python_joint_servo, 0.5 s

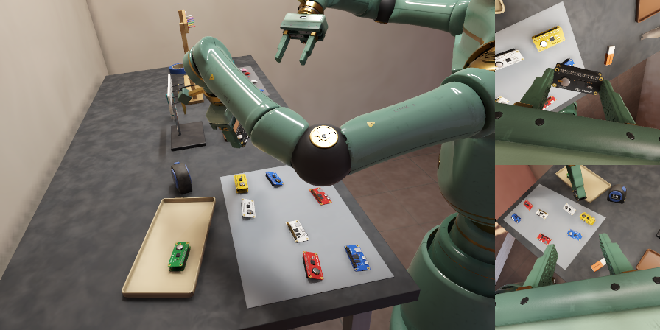R joints 103 30 -74 96 -90 66 -38, 542 28 267, 10 78 -61, 99 -11 2, 60. L joints 87 46 -56 81 137 -118 78, 584 251 161, 1 -44 -90, 7 -90 44, 64. Torso joints 229. Camera 197 895 537, 43 -73 -53, -89 -45 -9
right.servo_j([1.801, 0.530, -1.287, 1.680, -1.575, 1.154, -0.671])
right.gripper.move(0.060)
left.servo_j([1.527, 0.809, -0.984, 1.417, 2.398, -2.052, 1.354])
left.gripper.move(0.064)
torso.move(0.229)

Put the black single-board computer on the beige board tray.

right.servo_j([1.810, 0.548, -1.274, 1.674, -1.548, 1.185, -0.704])
left.servo_j([1.543, 0.814, -1.070, 1.200, 2.135, -2.099, 1.326])
left.gripper.move(0.054)
